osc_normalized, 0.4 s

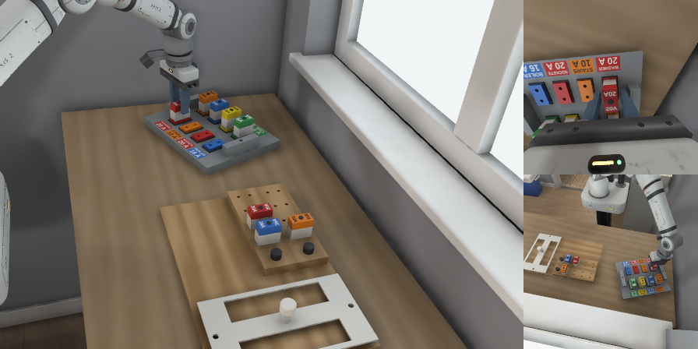R 582 456 66, 2 1 -100, -35 94 0, 35. Camera 309 -837 776, 31 76 -57, 94 -32 7

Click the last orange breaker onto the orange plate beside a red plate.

[0.002, -0.011, 0.245, 0.000, 0.000, 0.000, 0.36]
